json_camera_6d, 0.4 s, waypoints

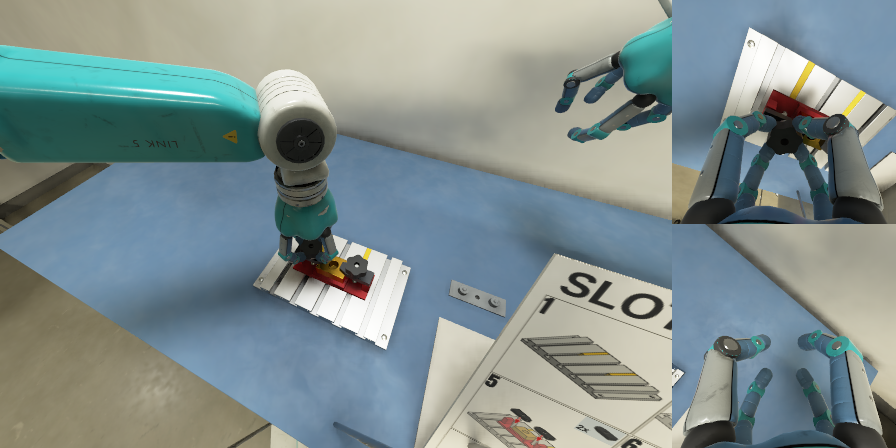R 337 -148 327, 6 13 99, 88 47 -12, 43, tips 0 -28 123, 28 0 123, 0 28 123, -28 0 123. L -40 38 393, 0 62 78, 69 -57 46, 27, tips 0 21 122, 20 0 121, 0 -20 121, -21 0 122. Base. Head -6 52. Camera 411, 0 -61 -79
{"right": {"position": [0.337, -0.148, 0.327], "rotation": [0.477, -0.874, 0.090, 0.877, 0.467, -0.116], "gripper": 0.043, "thumb": [0.000, -0.028, 0.123], "index": [0.028, 0.000, 0.123], "middle": [0.000, 0.028, 0.123], "ring": [-0.028, 0.000, 0.123]}, "left": {"position": [-0.040, 0.038, 0.393], "rotation": [-0.728, -0.538, 0.425, 0.685, -0.567, 0.457], "gripper": 0.027, "thumb": [0.000, 0.021, 0.122], "index": [0.020, 0.000, 0.121], "middle": [0.000, -0.020, 0.121], "ring": [-0.021, 0.000, 0.122]}, "base": [0.000, 0.000, 0.000], "head": [-0.103, 0.908]}

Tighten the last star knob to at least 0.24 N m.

{"right": {"position": [0.337, -0.148, 0.327], "rotation": [0.476, -0.874, 0.100, 0.877, 0.463, -0.125], "gripper": 0.043, "thumb": [0.000, -0.028, 0.123], "index": [0.027, 0.000, 0.123], "middle": [0.000, 0.028, 0.123], "ring": [-0.028, 0.000, 0.123]}, "left": {"position": [-0.040, 0.038, 0.393], "rotation": [0.046, -0.776, 0.629, 0.999, 0.039, -0.025], "gripper": 0.013, "thumb": [0.000, 0.011, 0.117], "index": [0.003, 0.000, 0.113], "middle": [0.000, -0.003, 0.113], "ring": [-0.005, 0.000, 0.115]}, "base": [0.000, 0.000, 0.001], "head": [-0.106, 0.896]}
